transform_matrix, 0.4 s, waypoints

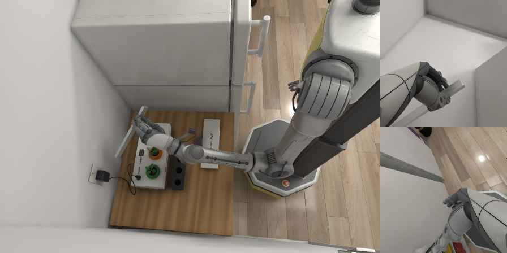R 118 -188 803, 81 51 -29, 8 -58 -81, 104, tips 9 -10 133, 25 112 135, 7 113 135, -11 113 131. L 619 407 1197, 91 -41 -4, -28 -54 -80, 16, tips 16 -35 134, 26 -67 135, 7 -67 135, -11 -47 60. Base. Camera 182 645 2046, 27 -30 -92, -90 -41 -13
right matrix: 0.580 0.075 0.811 0.118 -0.637 -0.579 0.509 -0.188 0.508 -0.812 -0.288 0.803; gripper: 0.104; thumb: 0.009 -0.010 0.133; index: 0.025 0.112 0.135; middle: 0.007 0.113 0.135; ring: -0.011 0.113 0.131
left matrix: -0.303 -0.282 0.910 0.619 -0.736 -0.537 -0.412 0.407 0.605 -0.795 -0.045 1.197; gripper: 0.016; thumb: 0.016 -0.035 0.134; index: 0.026 -0.067 0.135; middle: 0.007 -0.067 0.135; ring: -0.011 -0.047 0.060
base: 0.000 0.000 0.000

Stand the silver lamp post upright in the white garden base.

right matrix: 0.579 0.076 0.812 0.118 -0.637 -0.579 0.509 -0.189 0.508 -0.812 -0.287 0.803
left matrix: -0.131 -0.032 0.991 0.629 -0.525 -0.846 -0.097 0.445 0.841 -0.533 0.093 1.231; gripper: 0.001; thumb: 0.020 -0.068 0.119; index: 0.023 -0.050 0.129; middle: 0.006 -0.050 0.127; ring: -0.011 -0.046 0.060
